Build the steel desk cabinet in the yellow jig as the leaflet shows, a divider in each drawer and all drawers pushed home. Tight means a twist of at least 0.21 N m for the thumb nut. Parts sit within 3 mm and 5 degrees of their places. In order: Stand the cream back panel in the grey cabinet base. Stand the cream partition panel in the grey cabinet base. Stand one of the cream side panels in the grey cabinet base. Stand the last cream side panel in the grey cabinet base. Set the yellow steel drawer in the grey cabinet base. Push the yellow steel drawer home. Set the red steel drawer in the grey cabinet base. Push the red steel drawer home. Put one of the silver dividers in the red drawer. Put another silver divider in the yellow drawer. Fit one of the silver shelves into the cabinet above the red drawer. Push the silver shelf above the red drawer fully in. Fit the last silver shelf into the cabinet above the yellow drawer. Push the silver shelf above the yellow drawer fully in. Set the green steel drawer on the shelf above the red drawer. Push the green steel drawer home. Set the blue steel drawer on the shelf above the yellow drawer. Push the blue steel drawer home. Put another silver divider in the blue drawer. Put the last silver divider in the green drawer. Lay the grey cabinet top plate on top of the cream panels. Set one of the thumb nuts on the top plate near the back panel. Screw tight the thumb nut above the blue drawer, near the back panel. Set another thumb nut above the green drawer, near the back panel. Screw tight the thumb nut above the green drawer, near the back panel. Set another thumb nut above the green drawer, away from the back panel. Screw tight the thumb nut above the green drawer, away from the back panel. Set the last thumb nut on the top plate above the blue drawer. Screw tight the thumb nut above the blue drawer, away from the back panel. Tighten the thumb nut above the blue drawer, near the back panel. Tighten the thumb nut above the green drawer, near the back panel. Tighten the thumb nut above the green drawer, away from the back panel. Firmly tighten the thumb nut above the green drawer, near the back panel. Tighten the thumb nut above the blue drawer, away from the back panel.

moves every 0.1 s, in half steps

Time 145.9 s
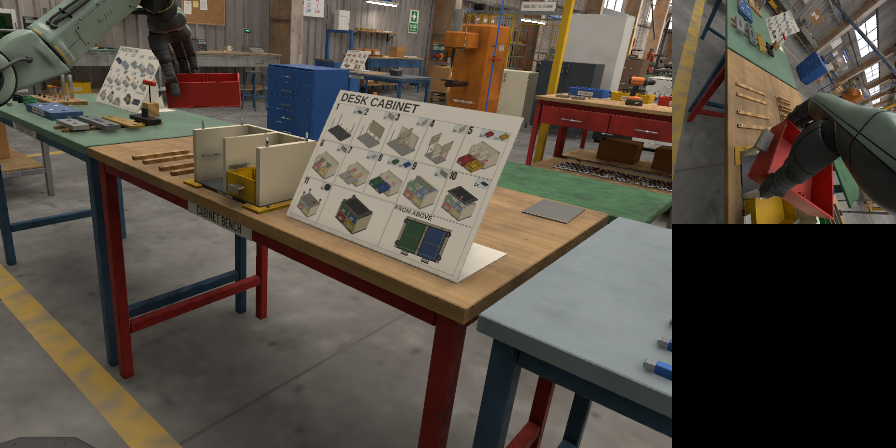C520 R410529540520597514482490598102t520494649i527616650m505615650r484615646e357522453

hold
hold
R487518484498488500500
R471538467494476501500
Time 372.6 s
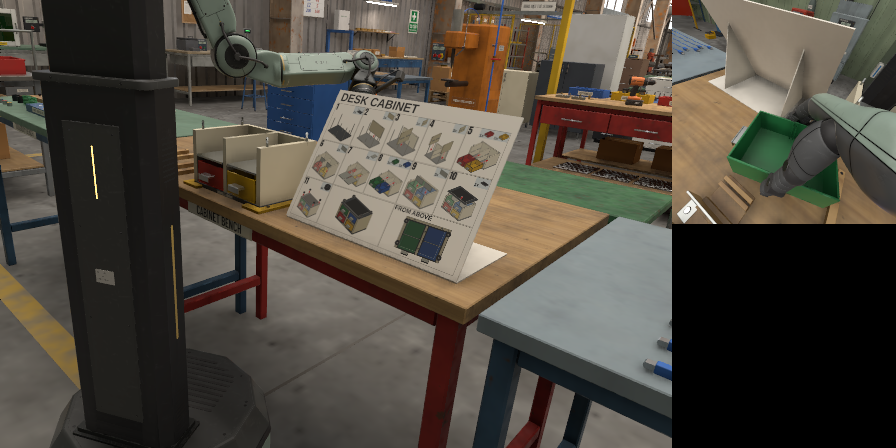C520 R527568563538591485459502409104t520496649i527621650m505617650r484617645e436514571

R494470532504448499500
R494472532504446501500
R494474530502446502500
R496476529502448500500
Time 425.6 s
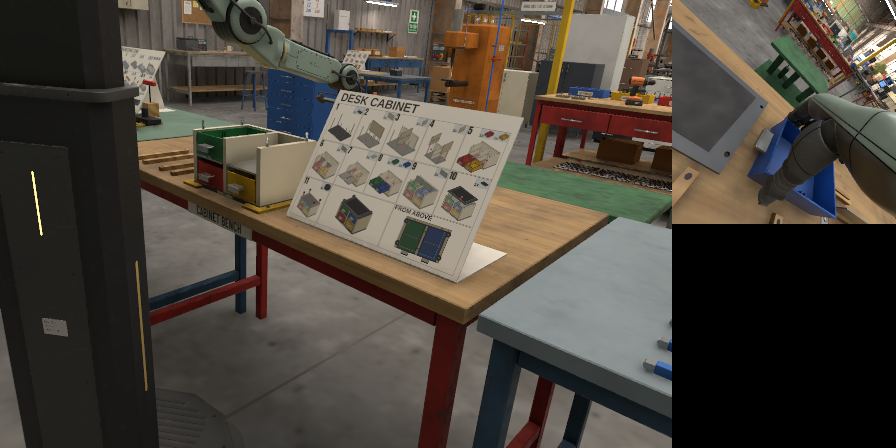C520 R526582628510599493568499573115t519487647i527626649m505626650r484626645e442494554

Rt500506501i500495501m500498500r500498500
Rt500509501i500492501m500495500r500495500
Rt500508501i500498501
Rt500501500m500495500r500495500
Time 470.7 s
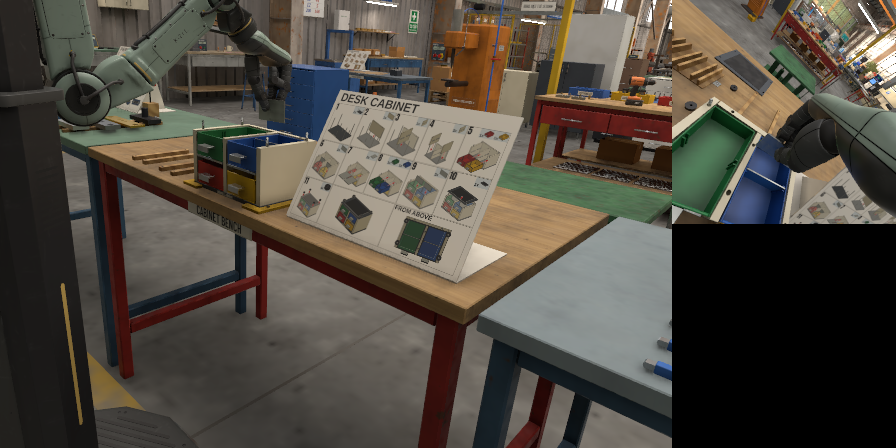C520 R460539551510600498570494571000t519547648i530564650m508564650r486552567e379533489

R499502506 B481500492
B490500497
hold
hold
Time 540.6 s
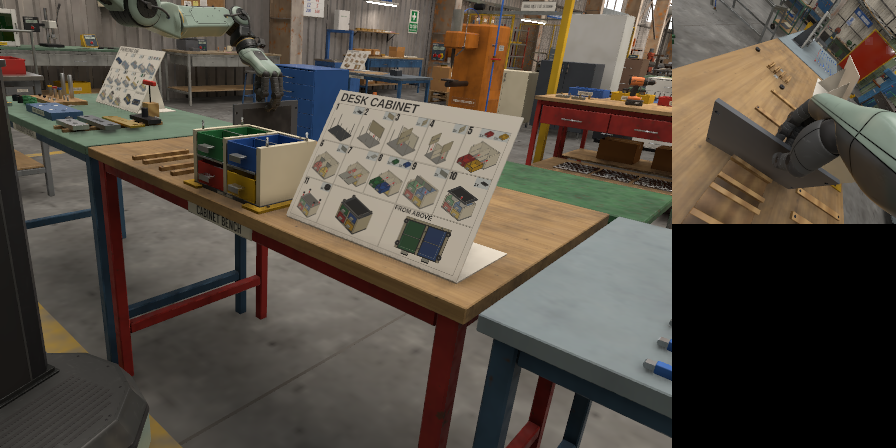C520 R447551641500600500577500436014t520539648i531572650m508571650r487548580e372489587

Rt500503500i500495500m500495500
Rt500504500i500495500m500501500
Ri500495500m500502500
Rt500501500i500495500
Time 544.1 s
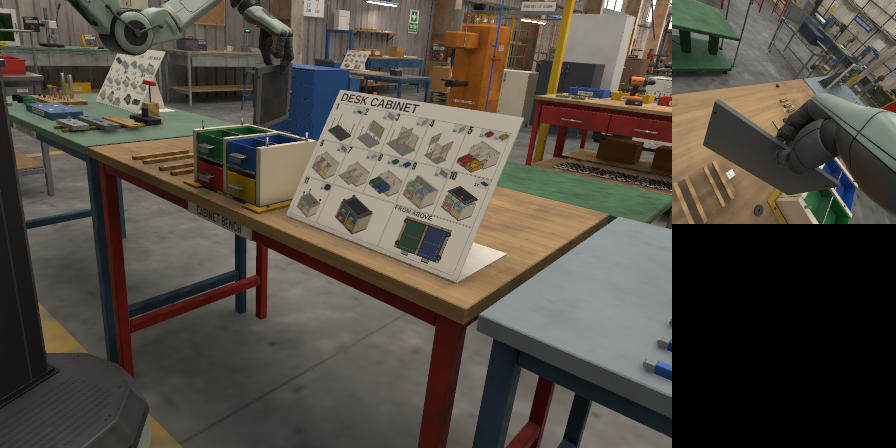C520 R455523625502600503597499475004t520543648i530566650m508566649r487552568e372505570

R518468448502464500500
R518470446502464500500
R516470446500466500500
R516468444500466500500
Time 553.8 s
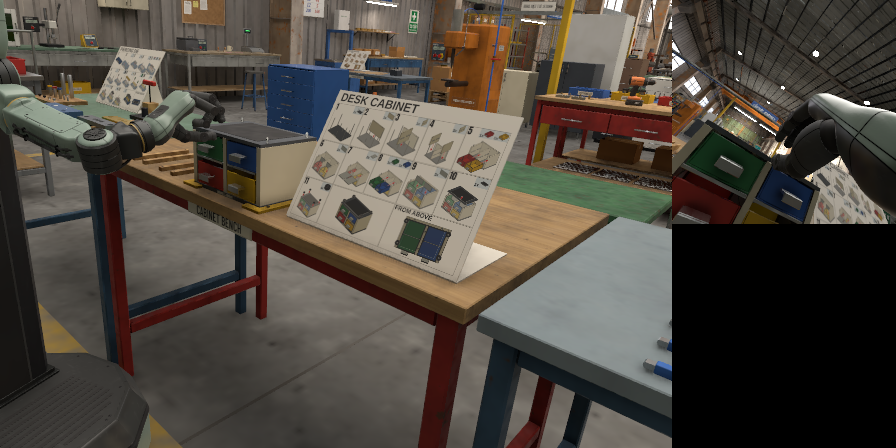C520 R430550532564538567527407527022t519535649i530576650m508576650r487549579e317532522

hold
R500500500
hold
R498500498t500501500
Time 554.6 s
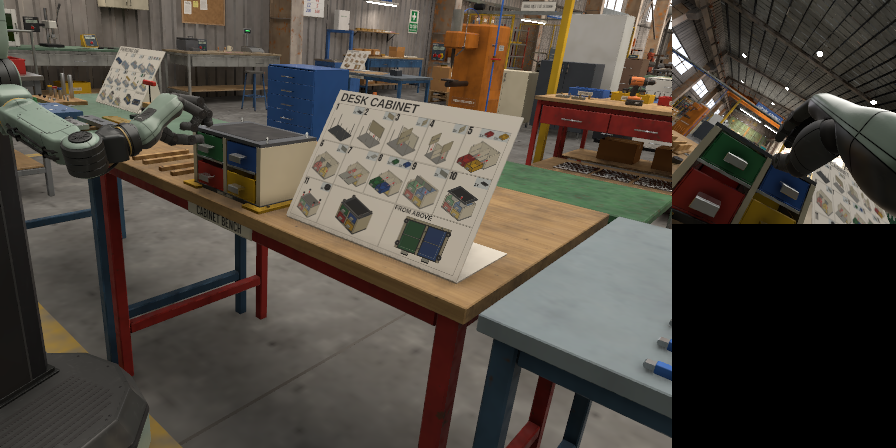C520 R425552528561539569527408529021t519537649i530576650m508576650r487549579e318533522

R460552504484460511500
R461552508482458512500
R468546512482460510500
R479540518485464507500
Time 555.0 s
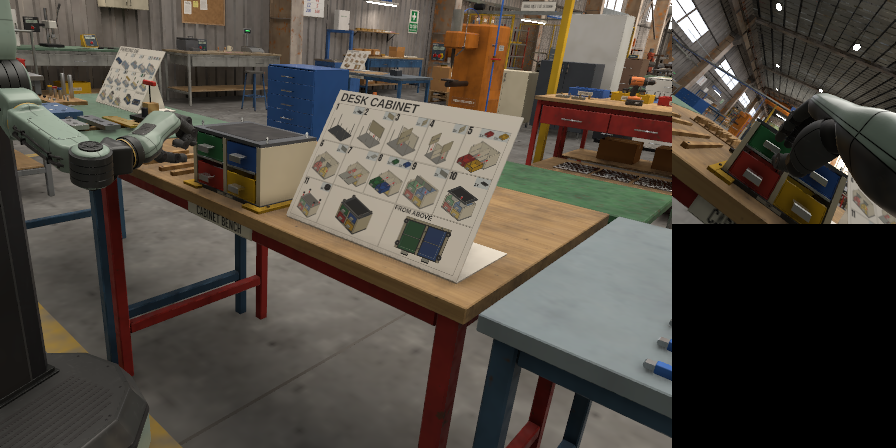C520 R414565530534553578521415549021t519537649i530576650m508576650r487549579e327533516

R498524523491476504500
R515508526
R514500518
R505500505
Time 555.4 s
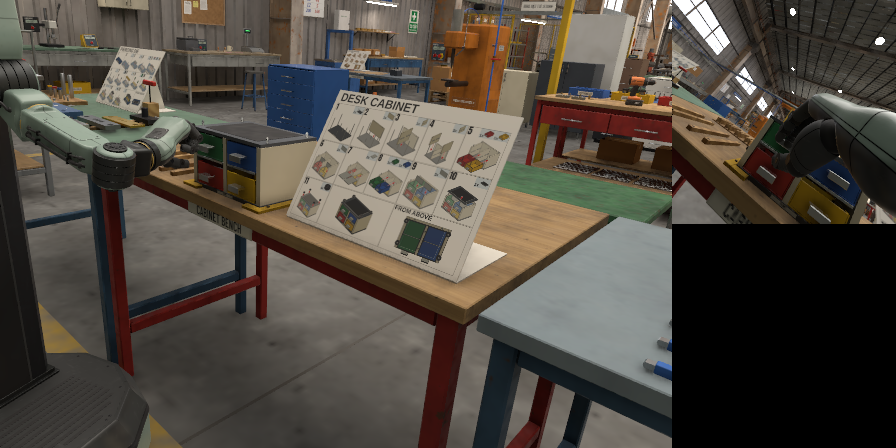C520 R415568535525557579517418554021t519537649i530576650m508576650r487549579e331533513

hold
hold
R505500505
R513500514
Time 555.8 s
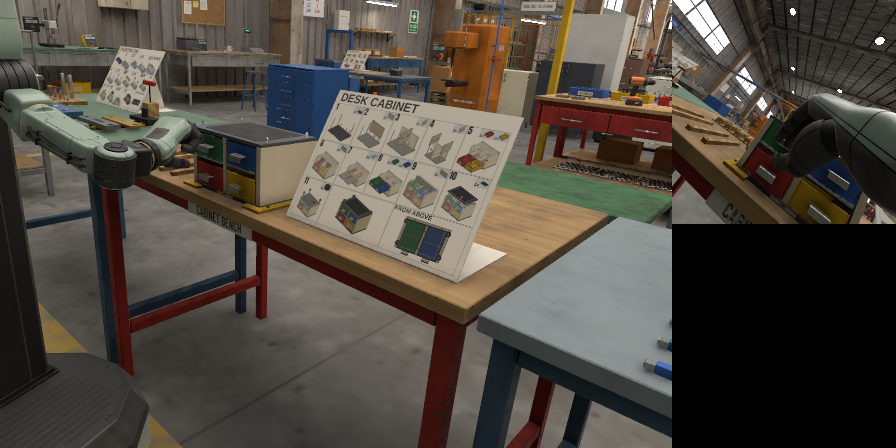C520 R416568535525557579517418554021t519537649i530576650m508576650r487549579e331533513

R515500515
R513498512
R505498507
hold
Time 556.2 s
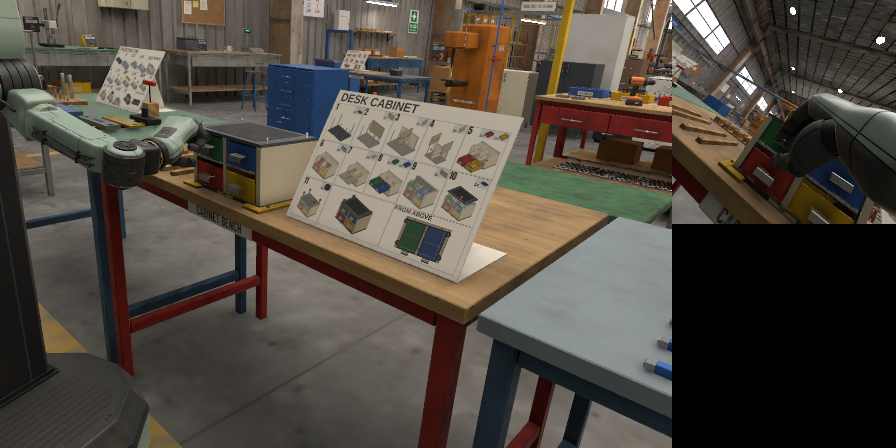C520 R418568538525557579517418554020t519537649i530576650m508575649r487549579e332532513

hold
hold
R484500481t500497500i500502500m499504501
R471494465498500500500t500493500i500506500m499508501
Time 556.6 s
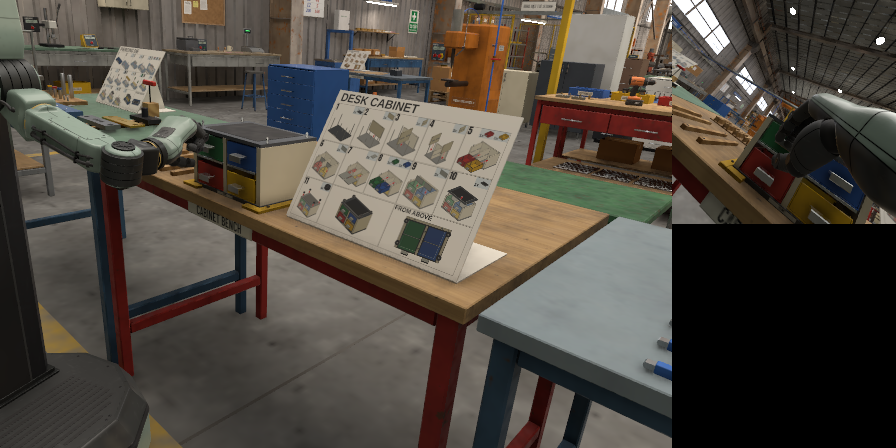C520 R417568536525557578517418554022t519536649i530577650m508577650r487549579e332533513

R491468473491504504500t500491500i500509500m500509500
R519440492483506507500t500491500i500509500m500508500
R545426514478508510500
R567426532476512513500m500502500
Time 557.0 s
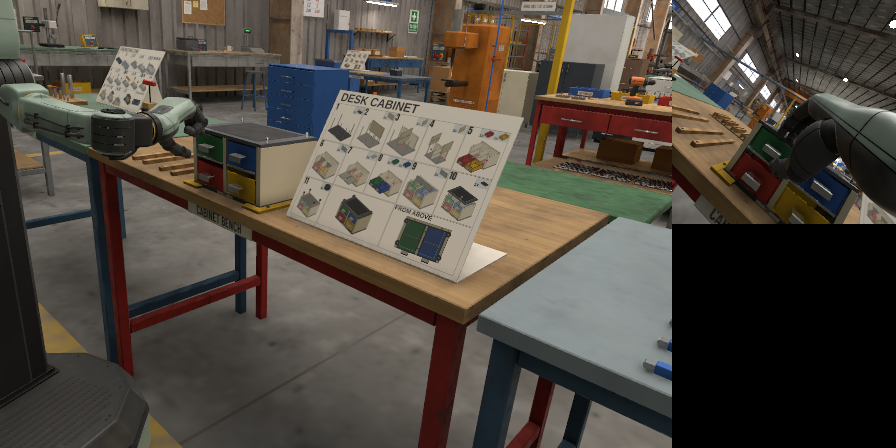C520 R420557534525567570524426563043t519526649i530587650m508587650r487549579e329533515

R578434544478514512500
R583442549480514510500
R588450552480516510500
R590458556480518510500
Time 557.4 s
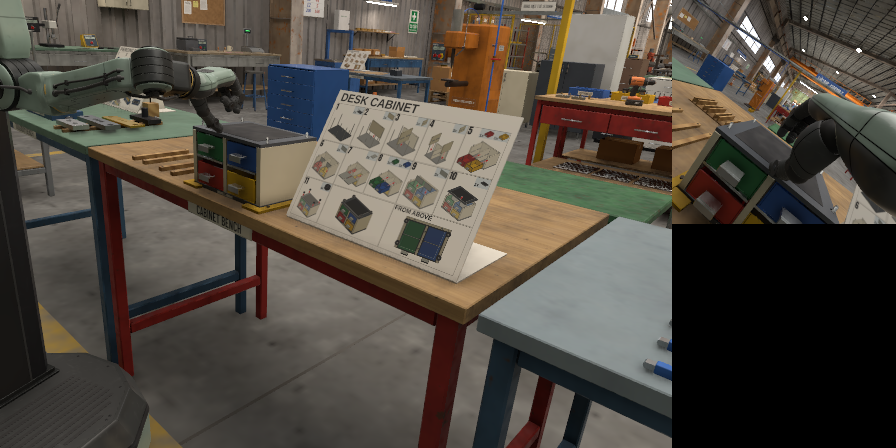C520 R438545544524581554538441571044t519525649i530588650m508587650r487549579e337532513

R591470558482518510500
R593480559482520512500
R595492561480522512500
R596504563480522512500
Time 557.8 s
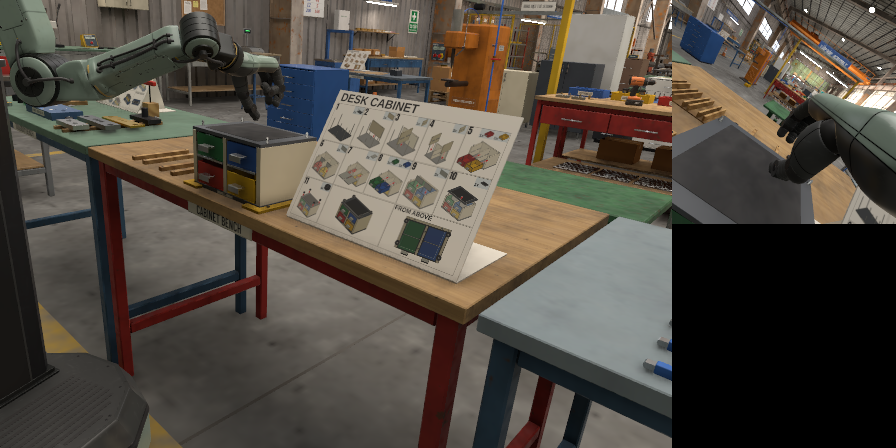C520 R459540556521590538553457573044t519525649i530588650m508587650r487549579e353529515

R592518562482522512500
R589530560482522512500
R586546554482524510500
R581558551483524509500
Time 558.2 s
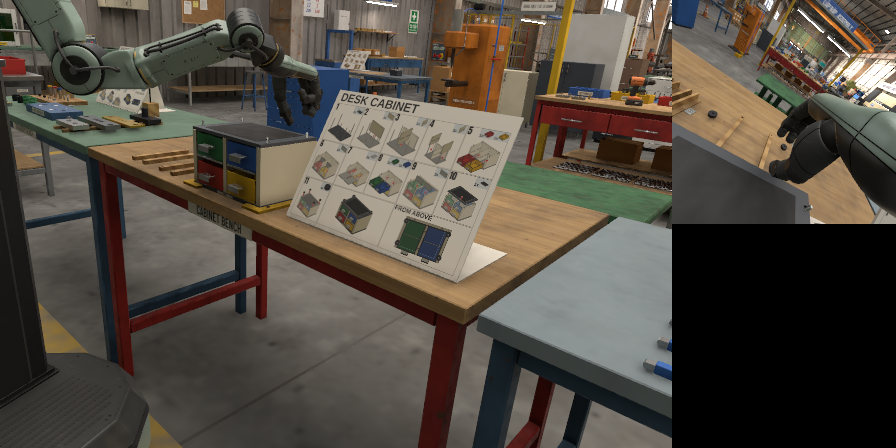C520 R479547568516596521569473567044t519525649i530588650m508587650r487549579e370522523

R568570544485522509500
R558578536485522509500
R546582528487520507500
R534582520489516506500
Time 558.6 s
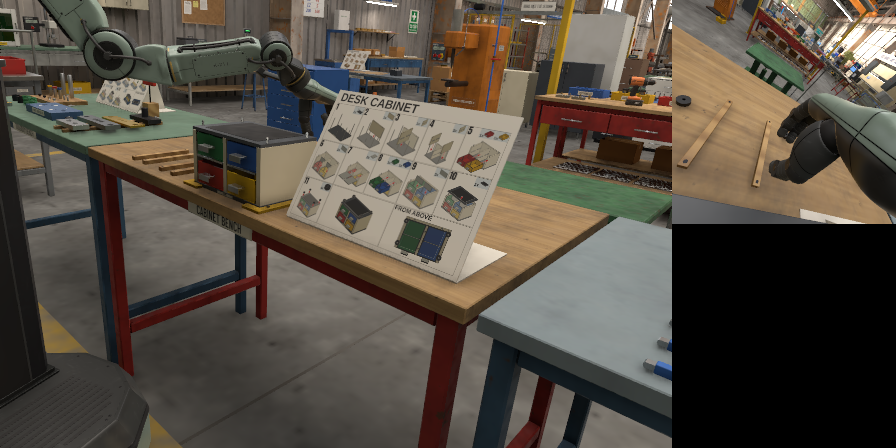C520 R492563576511599509581486558044t519525649i530588650m508587650r487549579e381515530

R520562510493512503500
R507528503
hold
hold
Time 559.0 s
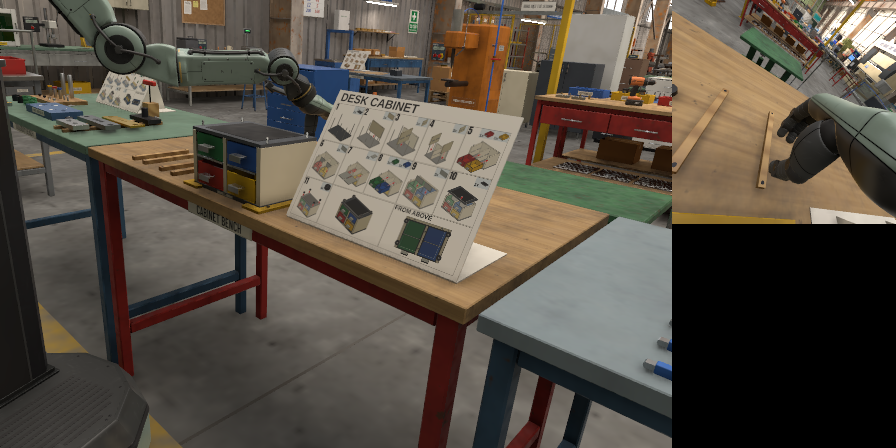C520 R495571578509599506584489554044t519525649i530588650m508587650r487549579e384512533

hold
B504500502
B514500506
B527500512
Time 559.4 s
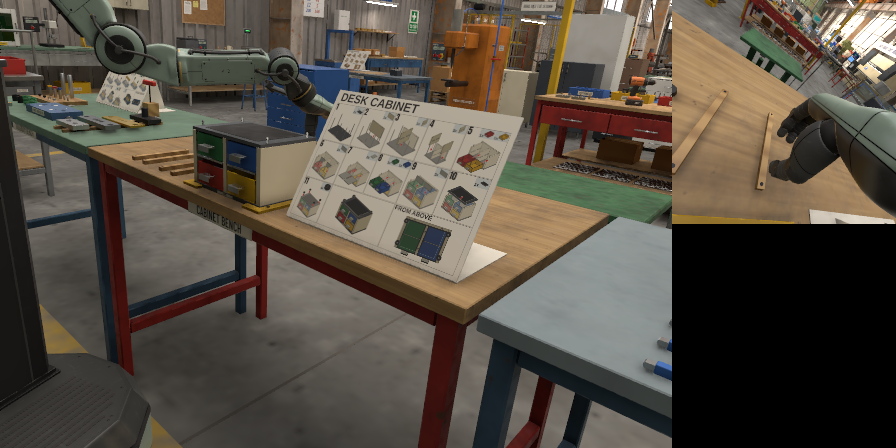C520 R496571578510599505583489554044t519525649i530588650m508587650r487549579e386513532

B538501517
B546501521
B550501521
R500500502 B550501521
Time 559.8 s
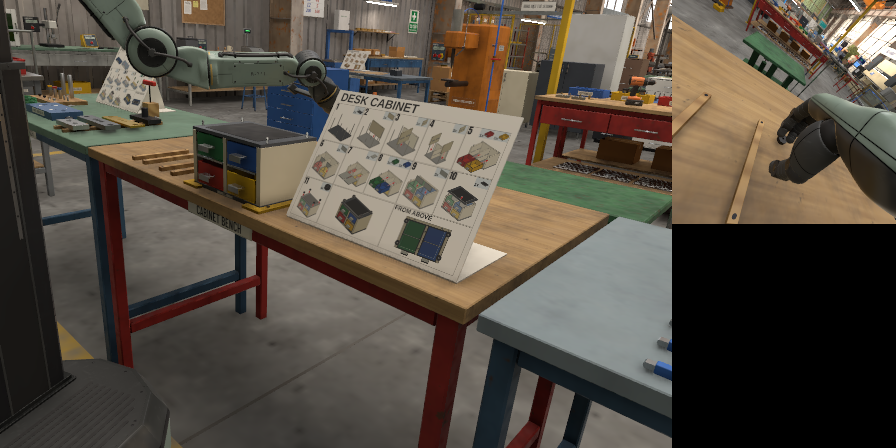C520 R512572582509599506580489559044t519525649i530588650m508587650r487549579e403513530

B546501520
B538501517
R498498498 B528500512
B515500505
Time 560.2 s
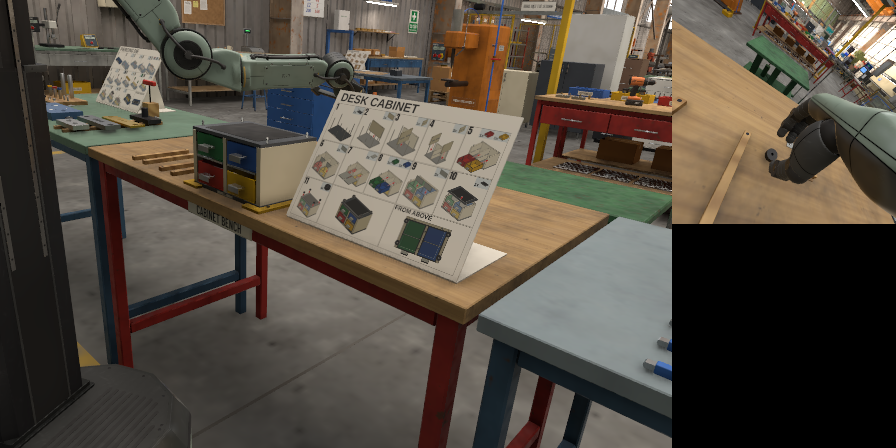C520 R525572586508599506577490563044t519525649i530588650m508587650r487549579e419513529

hold
R494496501
hold
hold
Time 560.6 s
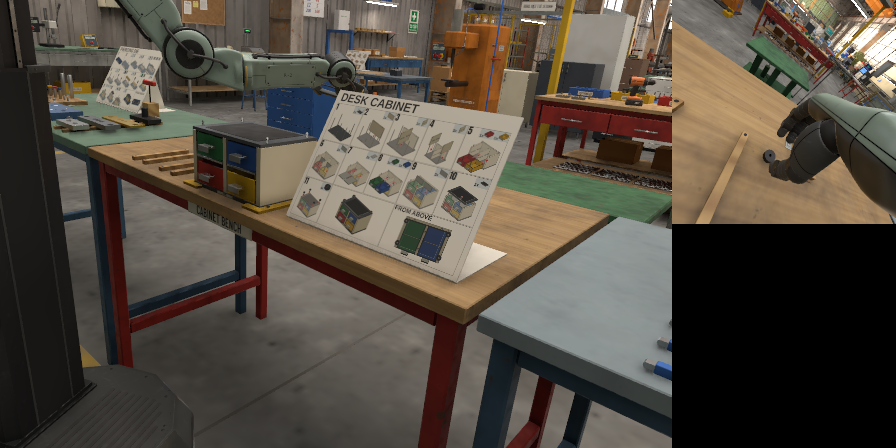C520 R525571587509599506576489564044t519525649i530588650m508587650r487549579e420513529

hold
hold
hold
hold
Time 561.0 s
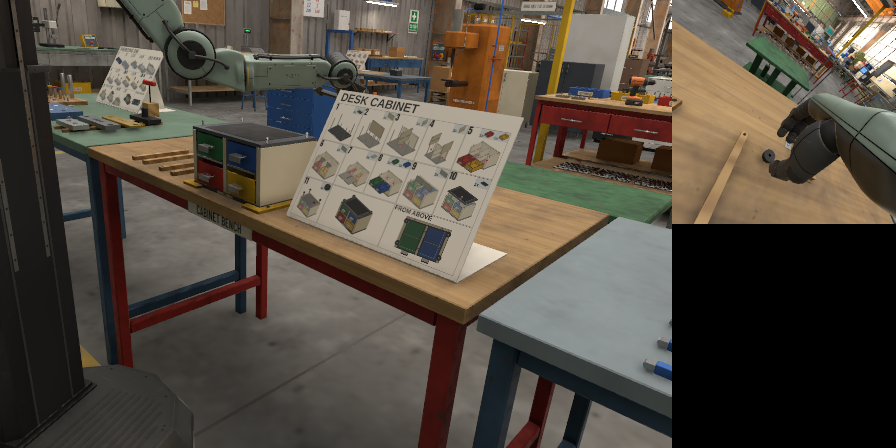C520 R525572587509599507577489563044t519525649i530588650m508587650r487549579e420513529

hold
R504502501
R519508504497504505500
R530514508494508509500
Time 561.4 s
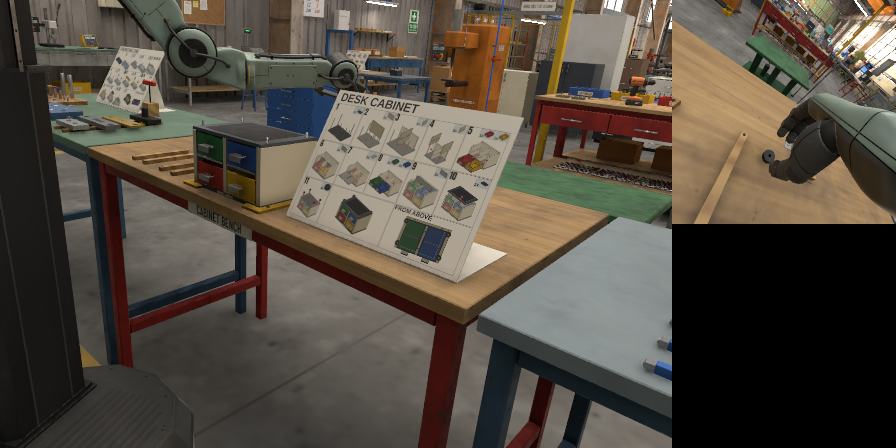C520 R527572587507600505577491563044t519525649i530588650m508587650r487549579e423511530

R520522508495506507500
R507526503
R500518500
hold
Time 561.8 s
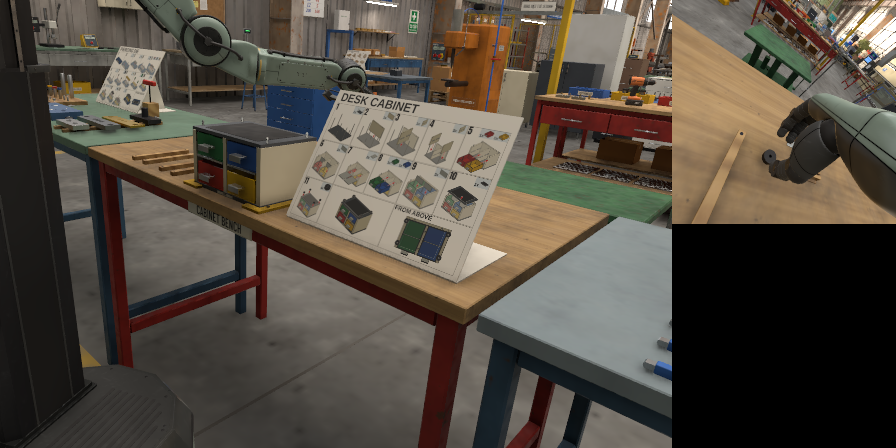C520 R530577588504600503579495561044t519525649i530588650m508587650r487549579e428506532

hold
hold
hold
hold
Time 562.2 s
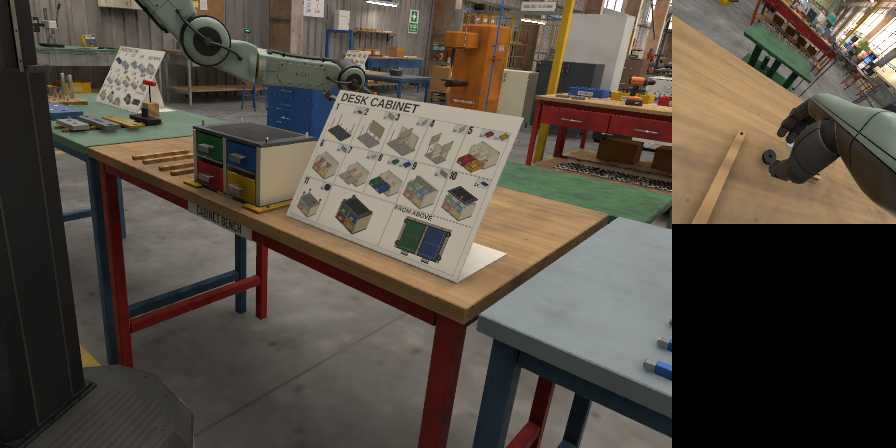C520 R530577588504600503579495561044t519525649i530588650m508587650r487549579e428506532

hold
R500524498
R500548498
R500552500
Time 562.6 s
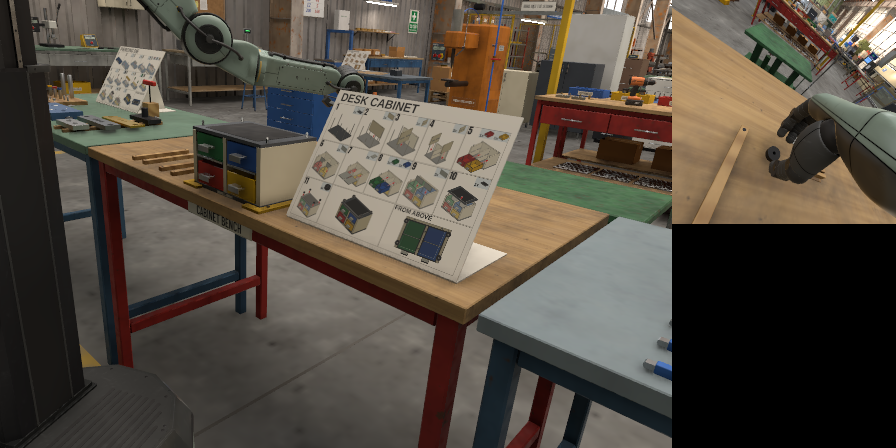C520 R529582588504600503579495561044t519525649i530588650m508587650r487549579e429504533

R500542502
R500524500500500500500
hold
hold
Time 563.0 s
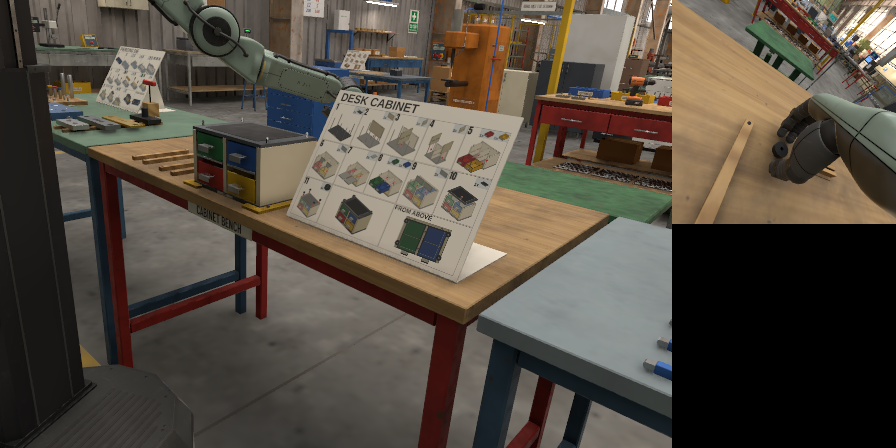C520 R530588588504600503579495561044t519525649i530588650m508587650r487549579e432501534

Rt500503500i500497500m500498500
Rt500506500i500494500m500495500
Rm500495500
Rt500506500i500494500m500495500
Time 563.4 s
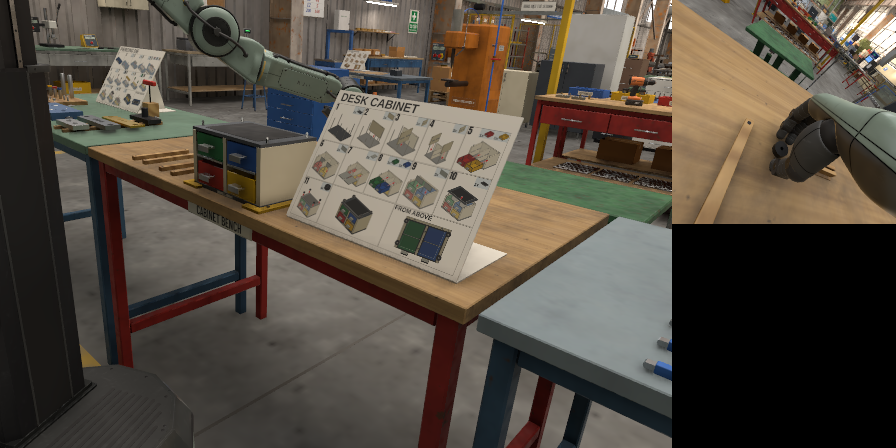C520 R530588588504600503579495561036t519528649i530582650m508583650r487549579e432501534

Rt500506500i500494500m500495500
Rt500506500i500494500m500495500
Rt500507500i500494500m500494500
Rt500507500i500494500m500494500
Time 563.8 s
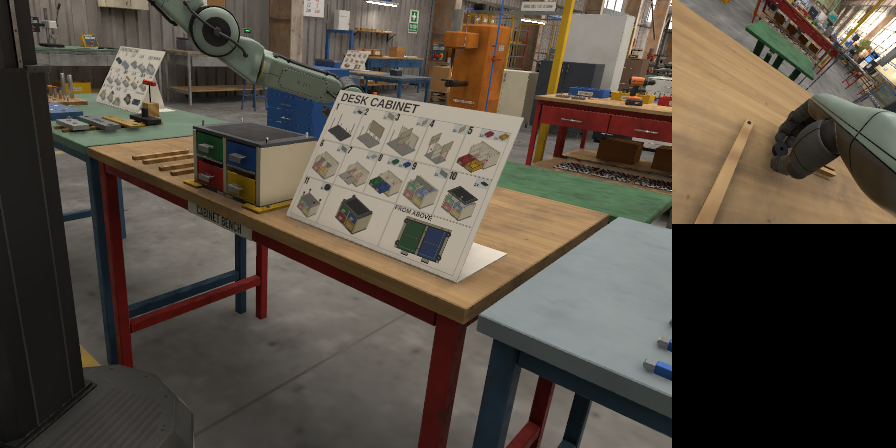C520 R530588588504600503579495561024t519533649i530575650m508577650r487549579e432501534

Rt500504499m500494499
Rt500502499i500499499m500494500
Rt501510498i500495499m500498499
Rt501516496i499493498m500496498r500500497
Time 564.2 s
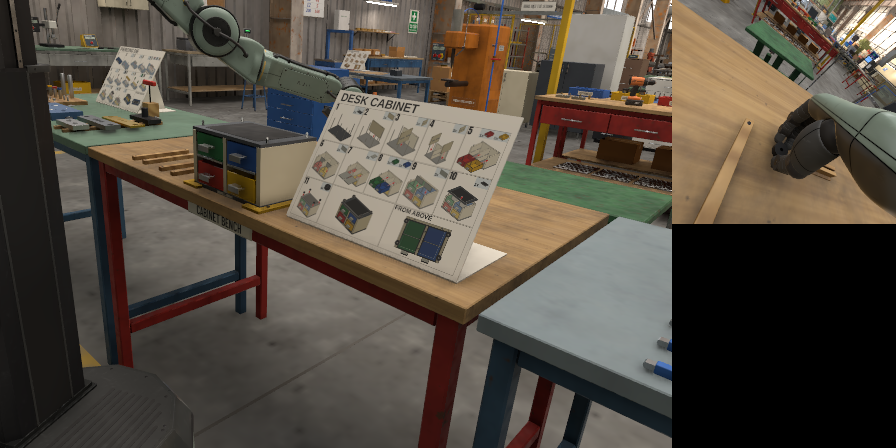C520 R530588588504600503579495561021t519533649i531573650m508572651r487549579e432501534

Rt502521494i499491497m500494496
Rr500500496
Ri498491497r500500497
Rt502518495r500500497
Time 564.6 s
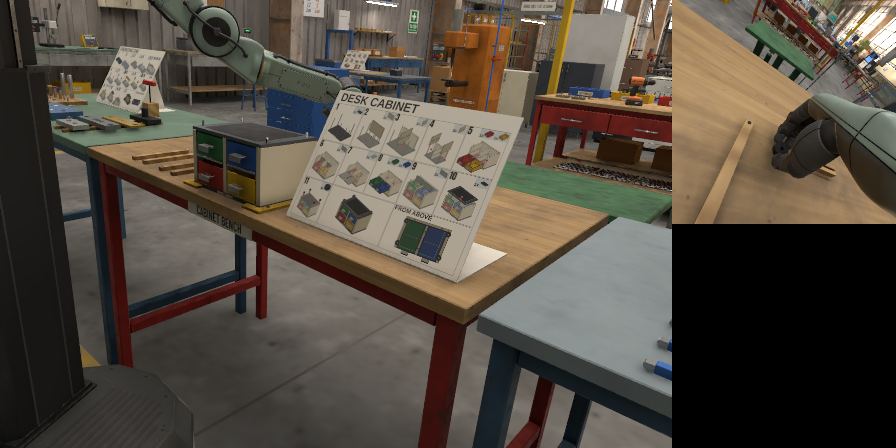C520 R530588588504600503579495561019t519536649i531573650m508574650r487549575e432501534

Rr500500497
R500500500r500501497
R498476500r500501497
R497450496r500501497
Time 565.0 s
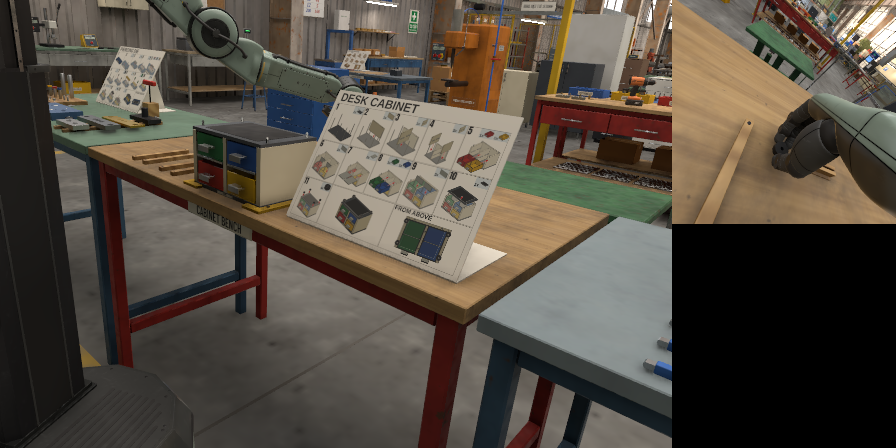C520 R529586588504600503579495561019t519536649i531573650m508574650r487550571e430503533

R489440486
R479442476500498500500t503518495r500501498
R474448470500496502500
R469452465i498490497r499501498
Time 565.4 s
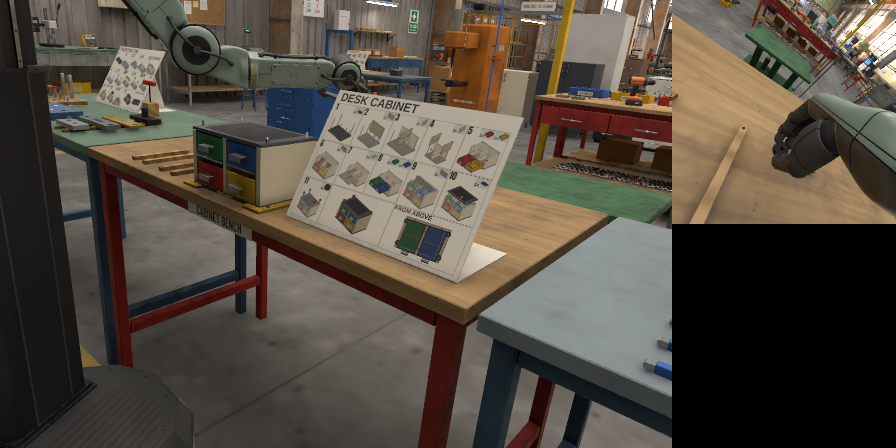C520 R525573584504600503578494562019t519536649i531573650m508573650r487551568e422511529

R459454457498496502500
R454454452
R446450445500496502500
R439450439500494502500
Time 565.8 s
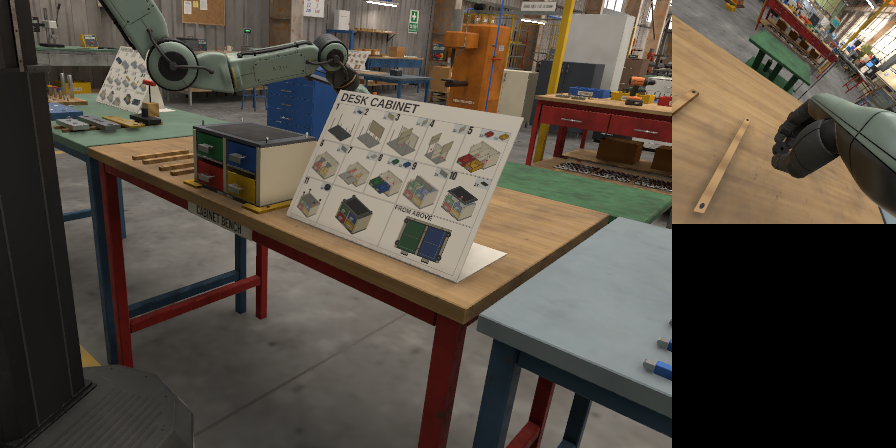C520 R515562573504600503577494564019t519536649i531573650m508573650r486551567e412519522

R432450434498494500500
R429448430
R429446426498496502500
R430446422
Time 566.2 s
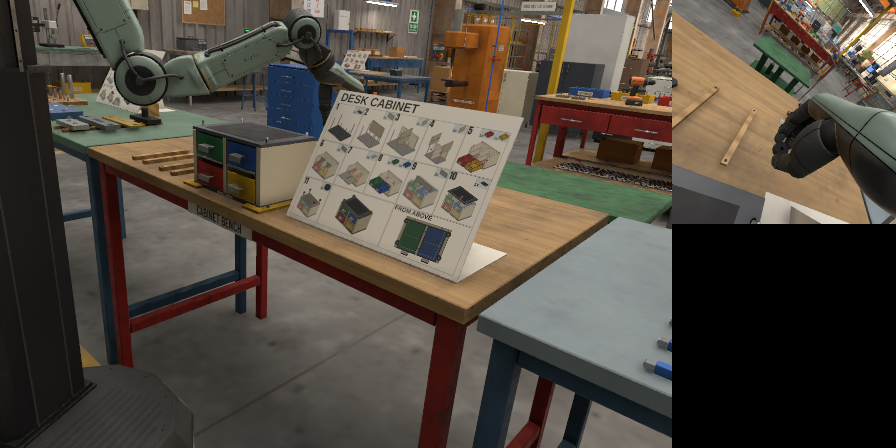C520 R500551558506600503575494566019t519536649i531573650m508573650r486551567e399526514

R436450421499496504500
R444458421
R459484439501500504500
R479518465
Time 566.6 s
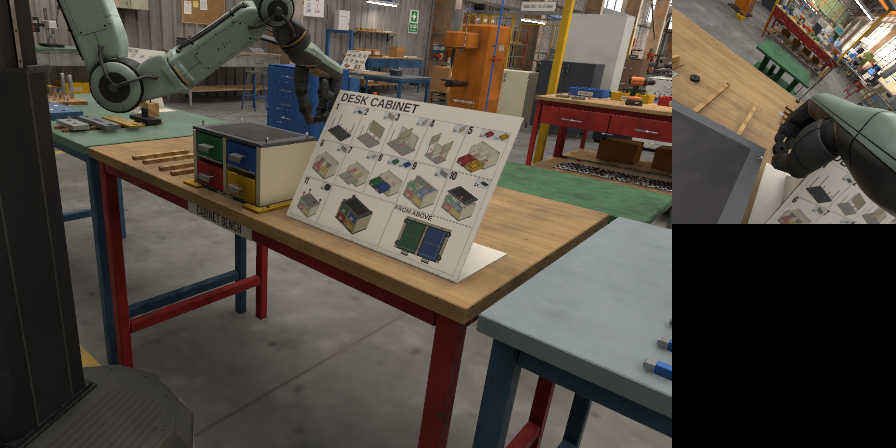C520 R487542542505600504574493567019t519536649i531573650m508573650r486551567e391529509

R493526485
R499512496
hold
hold
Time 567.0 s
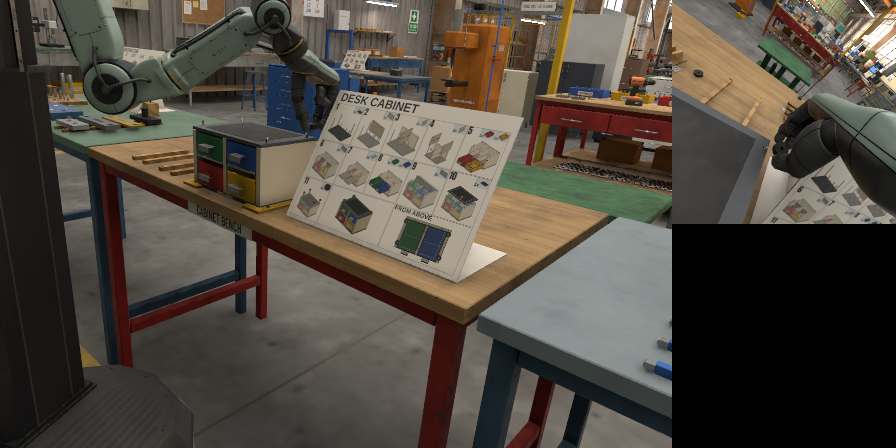C520 R487546540504600504574495567019t519536649i531573650m508573650r486551567e389530508

hold
hold
hold
R492500510
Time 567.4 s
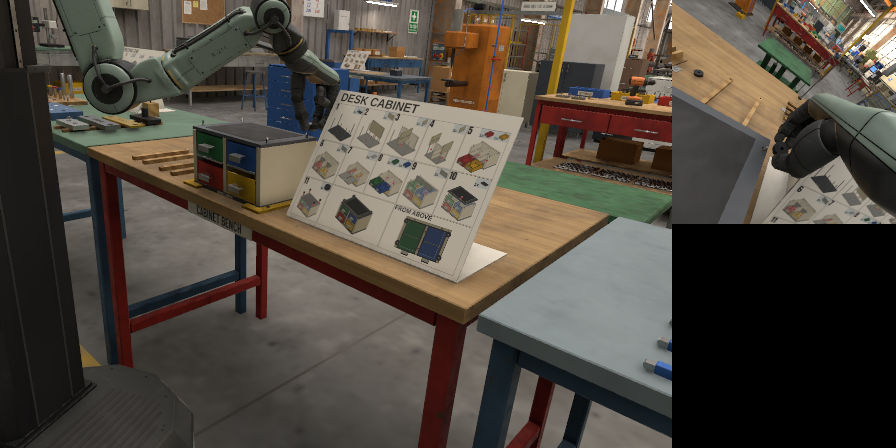C520 R486546540504600504574495567019t519536649i531573650m508573650r486551567e389529508

R485500517
R485504517
R489508514
R493506507
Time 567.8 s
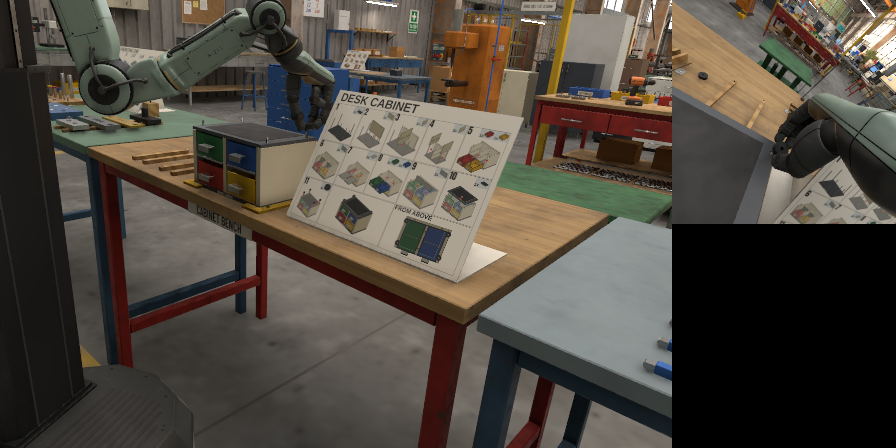C520 R483547544504600503574495567019t519536649i531573650m508573650r486551567e386530509

hold
R500500500
hold
hold
R500502500
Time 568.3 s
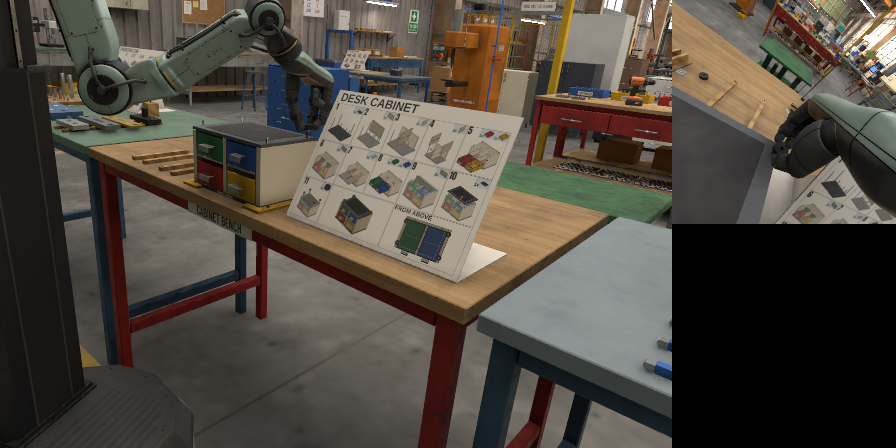C520 R483547544504600504574495567019t519536649i531573650m508573650r486551567e386530509

R500506500
R500508500
R500510500
R500510500
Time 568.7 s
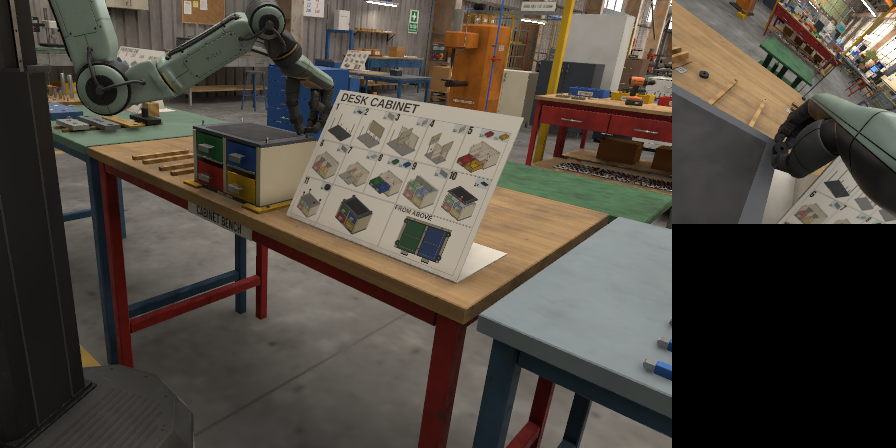C520 R483549544504600504574495567019t519536649i531573650m508573650r486551567e385530509

R500508500
R500506500
hold
hold
